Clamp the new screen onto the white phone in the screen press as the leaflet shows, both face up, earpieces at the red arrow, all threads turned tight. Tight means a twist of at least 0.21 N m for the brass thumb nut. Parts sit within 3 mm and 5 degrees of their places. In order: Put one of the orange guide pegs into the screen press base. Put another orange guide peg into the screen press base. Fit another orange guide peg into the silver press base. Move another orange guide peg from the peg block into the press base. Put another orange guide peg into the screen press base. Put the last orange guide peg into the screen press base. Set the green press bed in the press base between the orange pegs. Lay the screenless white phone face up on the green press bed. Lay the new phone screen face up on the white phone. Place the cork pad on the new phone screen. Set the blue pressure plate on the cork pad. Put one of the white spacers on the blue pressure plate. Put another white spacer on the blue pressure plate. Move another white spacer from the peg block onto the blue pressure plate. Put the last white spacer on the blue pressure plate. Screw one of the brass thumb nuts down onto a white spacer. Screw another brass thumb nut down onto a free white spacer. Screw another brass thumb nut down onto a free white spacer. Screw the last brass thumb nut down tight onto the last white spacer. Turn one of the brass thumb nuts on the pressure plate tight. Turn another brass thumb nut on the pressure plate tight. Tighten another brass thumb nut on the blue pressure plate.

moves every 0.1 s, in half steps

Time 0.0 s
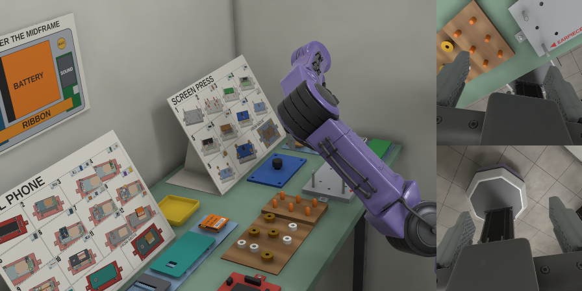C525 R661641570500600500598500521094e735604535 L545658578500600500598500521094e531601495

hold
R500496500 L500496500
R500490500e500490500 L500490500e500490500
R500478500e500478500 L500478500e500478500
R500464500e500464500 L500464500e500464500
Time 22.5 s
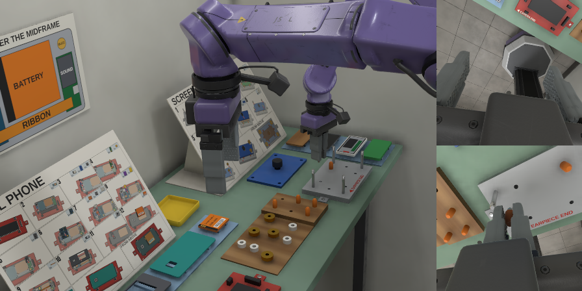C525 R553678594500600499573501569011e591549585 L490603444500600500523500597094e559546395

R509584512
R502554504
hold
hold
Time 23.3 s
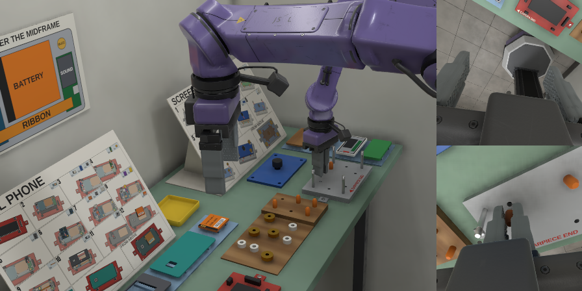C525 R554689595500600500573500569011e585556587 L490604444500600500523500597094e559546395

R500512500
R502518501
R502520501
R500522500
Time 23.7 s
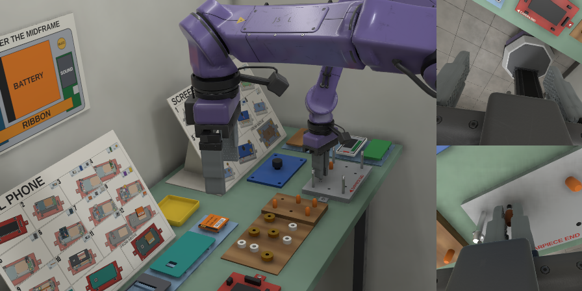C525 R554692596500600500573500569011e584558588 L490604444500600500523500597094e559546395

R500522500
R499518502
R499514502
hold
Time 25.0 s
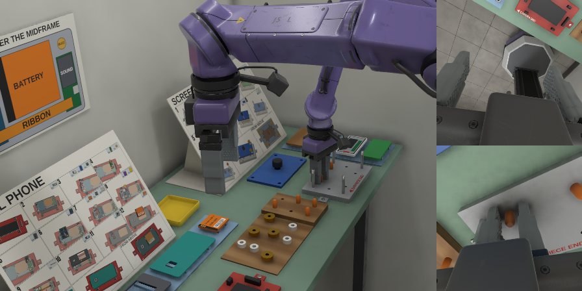C525 R554695596500600500573500569024e582561588 L490604444500600500523500597094e559546395

R500452500
R500436500
R499422494
R497410485
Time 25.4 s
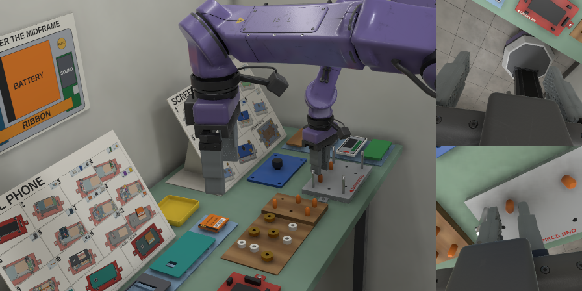C525 R554686596500600500573500569024e587554587 L490604444500600500523500597094e559546395

R489416459
R478440420
R471468387e478470430
R464488366
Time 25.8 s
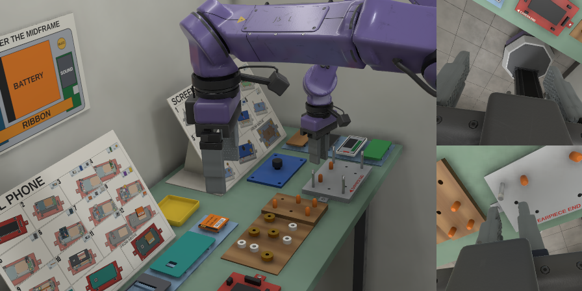C525 R551675586500600500573500569024e589546579 L490603444500600500523500597094e559546395

R465508369
R469532380
R477550409
R486562443
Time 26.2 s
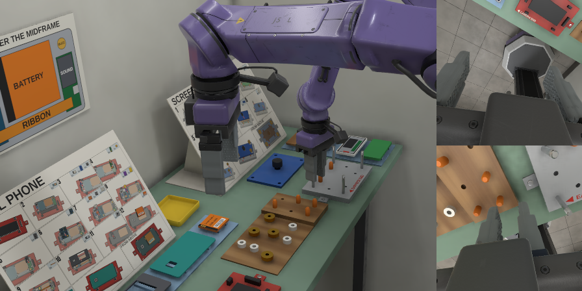C525 R546678567500600501573499569024e580547566 L490604444500600500523500597094e559546395

R495554474
R497536490
hold
hold
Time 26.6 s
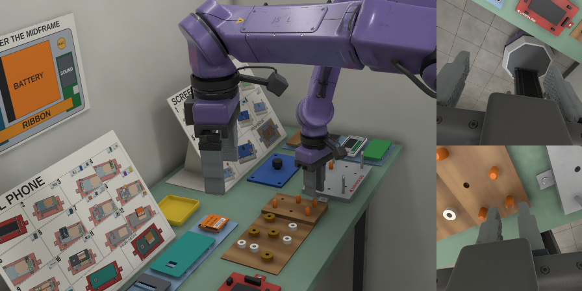C525 R545685564500600500573500569024e575552564 L490604444500600500523500597094e559546395

hold
hold
hold
R502512501
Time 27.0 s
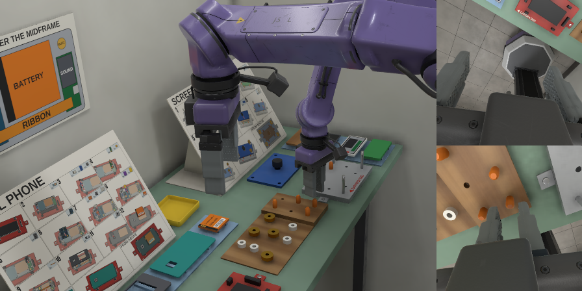C525 R545685564500600500573500569024e575552564 L490604444500600500523500597094e559546395

R502524501
R502532501
R500536500
R499536502
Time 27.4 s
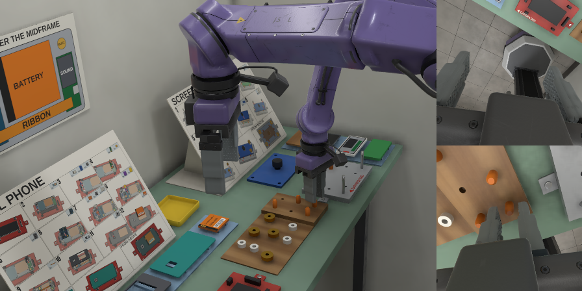C525 R545690564500600500573500569024e572555564 L490604444500600500523500597094e559546395

R500534500
R502526501
R500518500
hold
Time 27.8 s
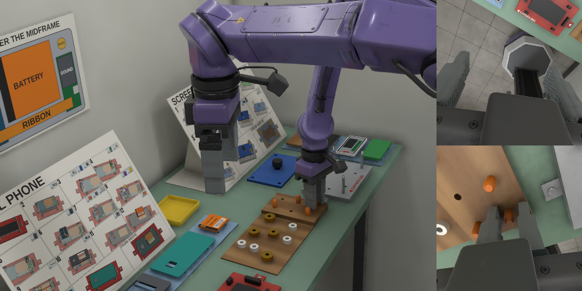C525 R545694564500600500573500569024e570559564 L490604444500600500523500597094e559546395

hold
hold
R500500500500500500476
hold
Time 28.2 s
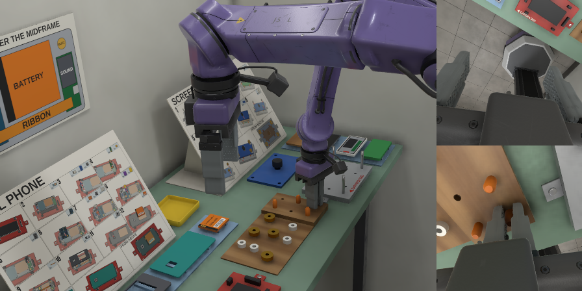C525 R545695564500600500573500569011e569559564 L490604444500600500523500597094e559546395

hold
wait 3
R500482500
R502462501
R504444505
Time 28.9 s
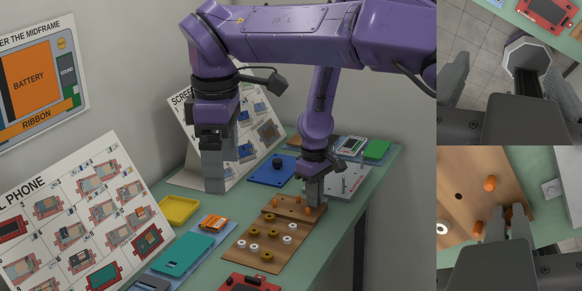C525 R545693564500600500573500569011e570557564 L490604444500600500523500597094e559546395

R511438516
R529448545
R545464576
R563482602
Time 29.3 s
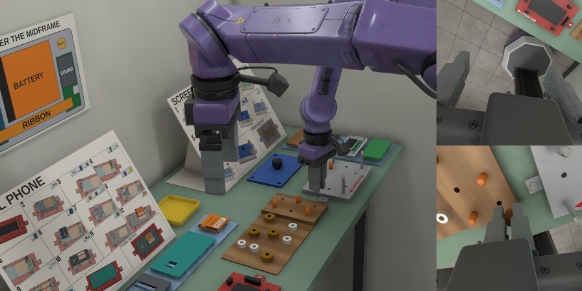C525 R548684569500600500573500569011e578550568 L490604444500600500523500597094e559546395

R571492614
R575498622e565496589
R578500621e571500588
R578500621
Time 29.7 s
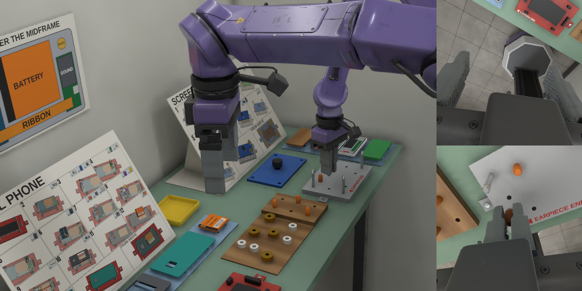C525 R560683588500600499573501569011e588549582 L490604444500600500523500597094e559546395

R578502621
R575508622
R571518614
R557530590
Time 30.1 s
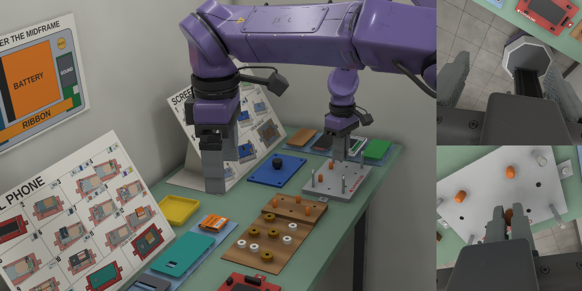C525 R571684606500600499573501569011e600551594 L490604444500600500523500597094e559546395

R539538561
R520532533
hold
hold
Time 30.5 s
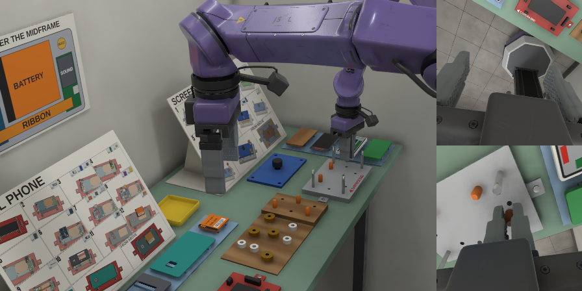C525 R576689614500600499573500569011e603556600 L490604444500600500523500597094e559546395

hold
hold
R500506500
R500512497
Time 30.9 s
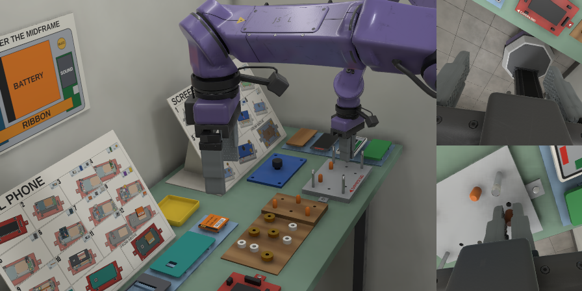C525 R576690614500600500573500569011e602556600 L490603444500600500523500597094e559546395

R500518497
R498520499
R500522500
R500520500
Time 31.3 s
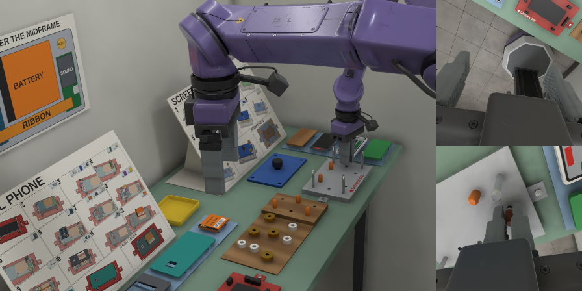C525 R576693614500600500573500569011e601558600 L490604444500600500523500597094e559546395

R502518501
R502514501
hold
R502504501
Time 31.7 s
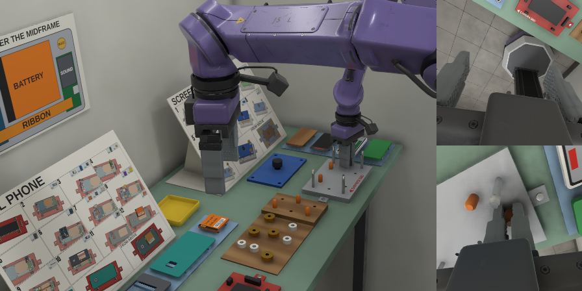C525 R576695614500600500573500569011e599560601 L490604444500600500523500597094e559546395

hold
hold
hold
R502500501500500500513
hold
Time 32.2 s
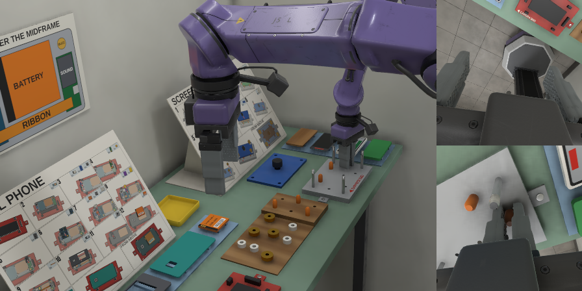C525 R576695614500600500573500569024e600560601 L490604444500600500523500597094e559546395

hold
hold
R500496500
R500480500
R498460499
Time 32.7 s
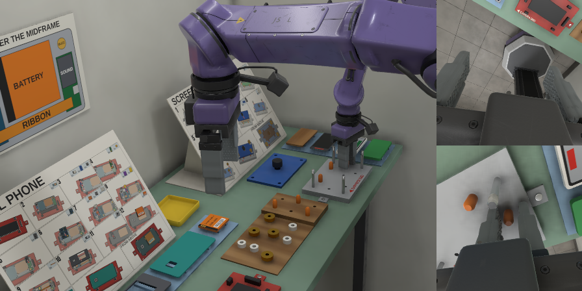C525 R576694614500600500573500569024e600560601 L490604444500600500523500597094e559546395

R494440495
R484428485e528446474
R458428463e508448461
R429438438e480458451
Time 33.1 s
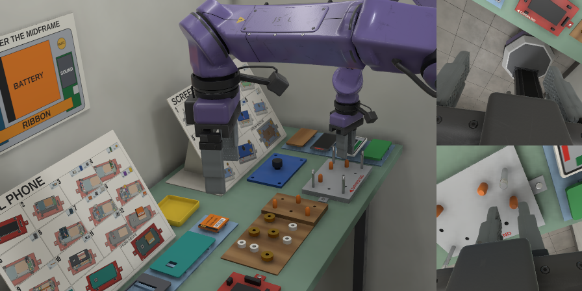C525 R574685612499600500573501569024e604552597 L490603444500600500523500597094e559546395

R406456419e452472445
R394474408e434486441
R389488401e427498441
R388494400e424508441
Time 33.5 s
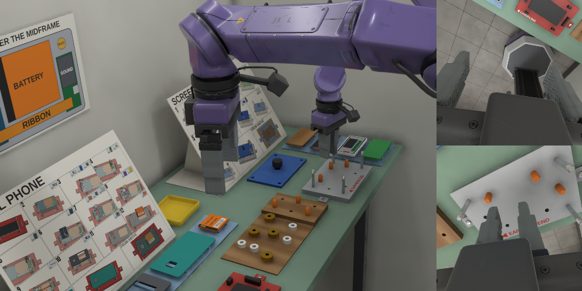C525 R559679599500600500573500569024e595549588 L490604444500600500523500597094e559546395

R388498400e427512441
R388500400e430518441
R386502399e430524441
R388506400e433530440
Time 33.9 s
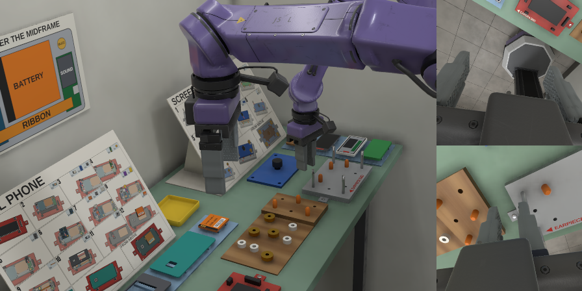C525 R541679584500600500573500569024e583551578 L490604444500600500523500597094e559546395

R389512401e434538441
R397522408e436546445
R418532424
R443540446
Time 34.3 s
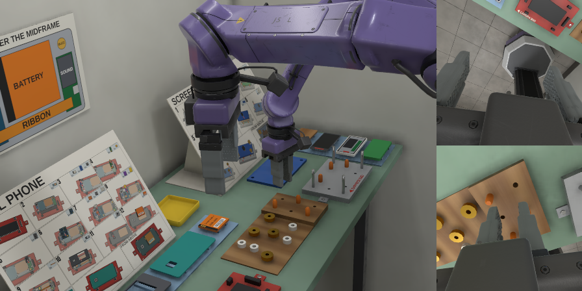C525 R524681570500600500573500569024e572558569 L490604444500600500523500597094e559546395

R468532470
hold
hold
hold
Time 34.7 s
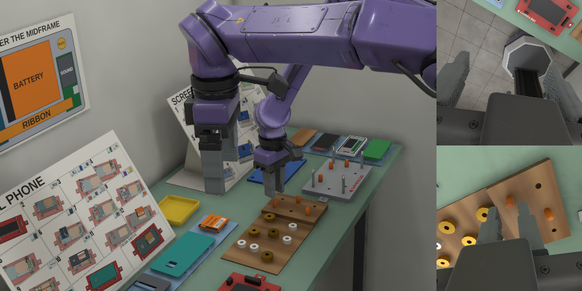C525 R520685566500600500573500569024e569562567 L490604444500600500523500597094e559546395

hold
hold
R500512503
R500524503
R500534503
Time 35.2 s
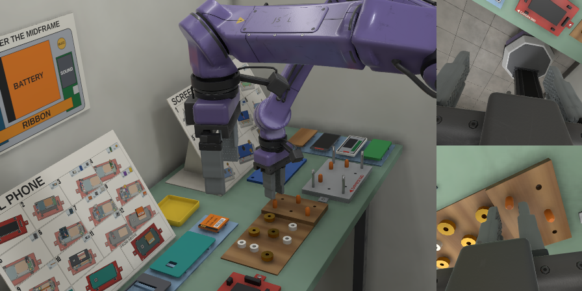C525 R520687566500600500573500569024e568563567 L490604444500600500523500597094e559546395

R499536502
R499536502
R500534500
R501526498
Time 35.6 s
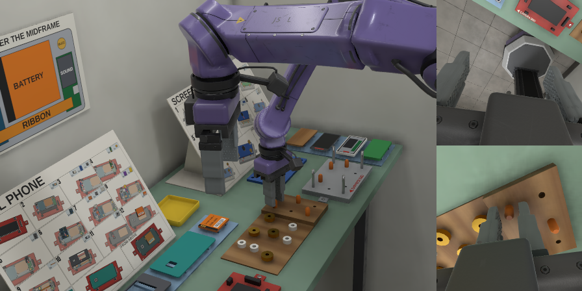C525 R520693566500600500573500569024e566568567 L490604444500600500523500597094e559546395

R500518500
hold
R500504500
hold
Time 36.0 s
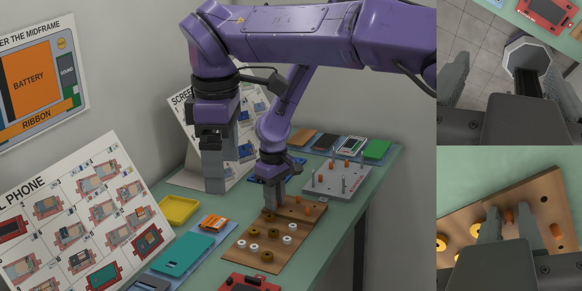C525 R520695567500600500573500569024e565569567 L490604444500600500523500597094e559546395

R500500500500500500476
hold
hold
hold
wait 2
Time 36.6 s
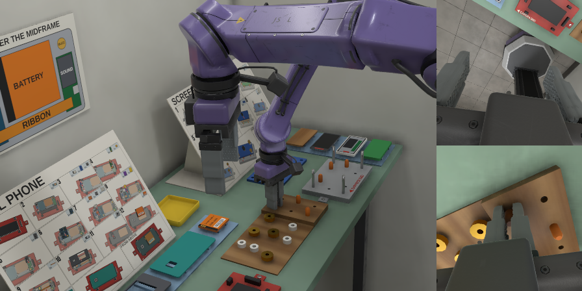C525 R520695566500600500573500569011e565569567 L490604444500600500523500597094e559546395

R500480500
R500456500
R504422501
R515404507
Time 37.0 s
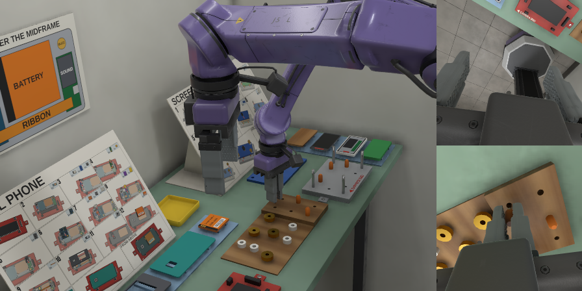C525 R520688567500600500573500569011e567565567 L490604444500600500523500597094e559546395

R548414522
R583442539
R612470554e565442540
R626488562e564452545
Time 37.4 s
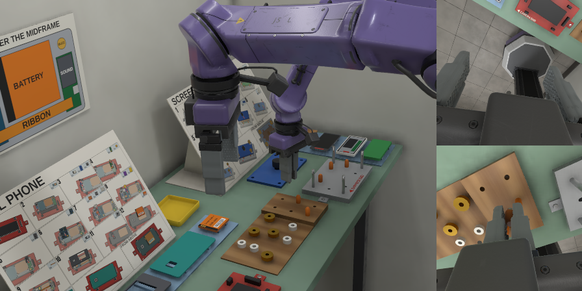C525 R533678573499600500573501569011e576553570 L490604444500600500523500597094e559546395

R629496565e564460545
R629504562e557468541
R617524555e536488535
R597548545e510512530
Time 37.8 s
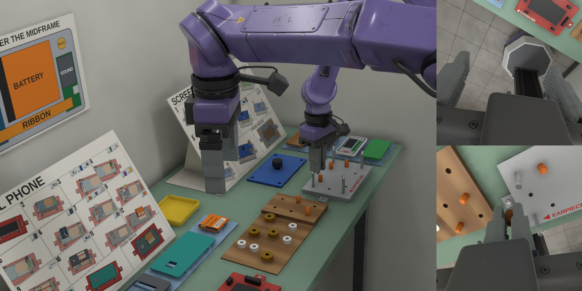C525 R552680582499600500573501569011e586548577 L490603444500600500523500597094e559546395

R564562529e483532522
R533564516e469540514
R514546505e471532505
R504526501e482520501
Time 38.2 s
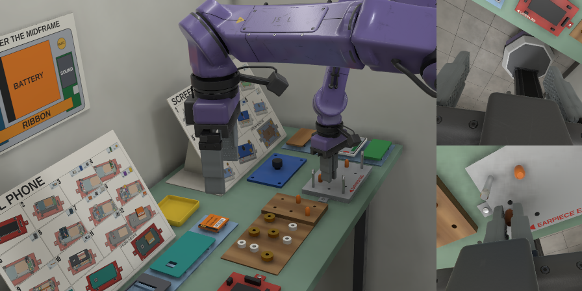C525 R558689585500600500573500569011e582553580 L490604444500600500523500597094e559546395

Re493508499
hold
hold
hold
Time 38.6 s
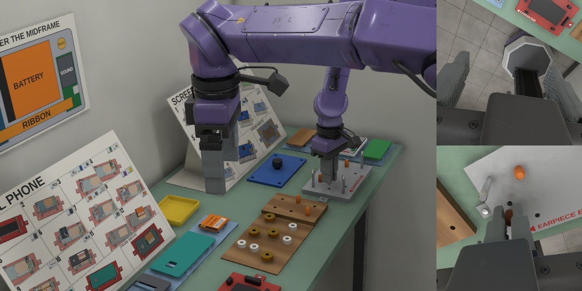C525 R558689585500600500573500569011e582554580 L490604444500600500523500597094e559546395

R499506502
R500512503
R502518501
R502520501
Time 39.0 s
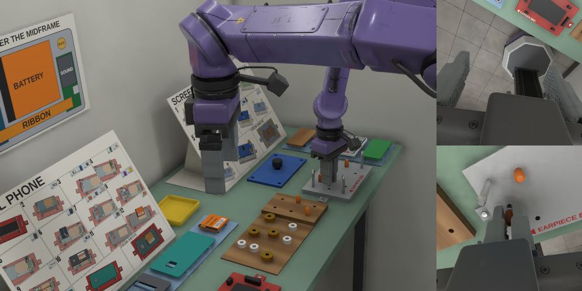C525 R558691585500600500573500569011e581555580 L490604444500600500523500597094e559546395

R500522500
R500522500
R500518497
R500514497
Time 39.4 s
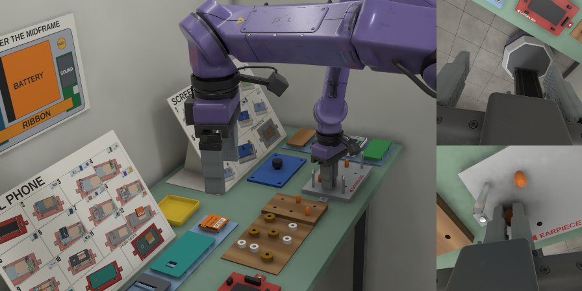C525 R558694585500600500573500569011e579558580 L490604444500600500523500597094e559546395

hold
hold
hold
hold
R498500499500500500513
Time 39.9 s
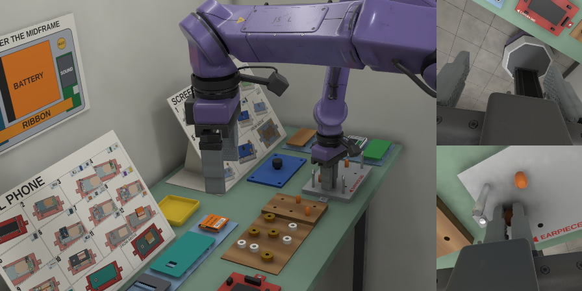C525 R558695585500600500573500569011e578558580 L490604444500600500523500597094e559546395

hold
hold
R500500500
R502490501
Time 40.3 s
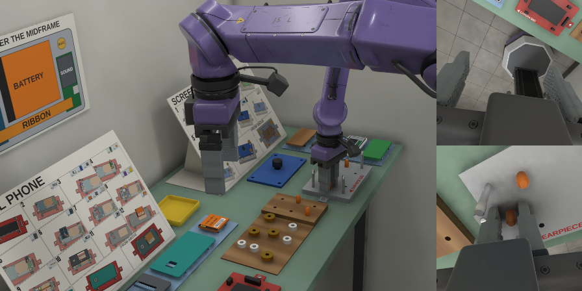C525 R558695584500600500573500569024e578558580 L490604444500600500523500597094e559546395

R502470501
R500448500
R497434498
R479436484
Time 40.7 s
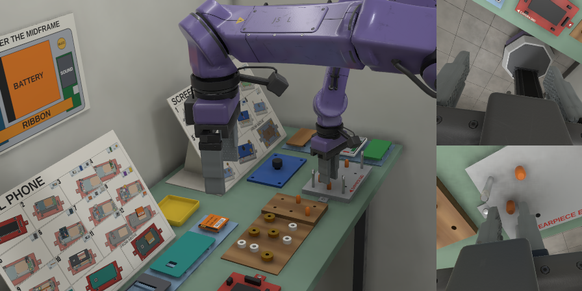C525 R558687584500600500573500569024e582553580 L490604444500600500523500597094e559546395

R447450464
R416468442
R394486428
R395504429
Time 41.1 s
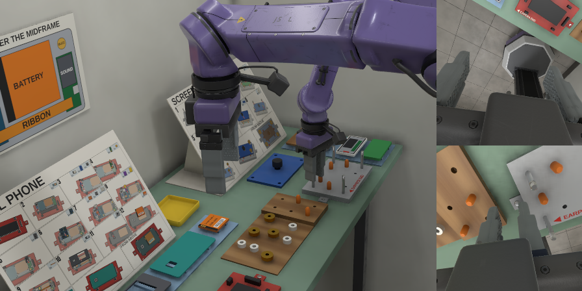C525 R545682576500600500573500569024e581550574 L490604444500600500523500597094e559546395

R415518439e453536469
R443522459
R470516477
hold
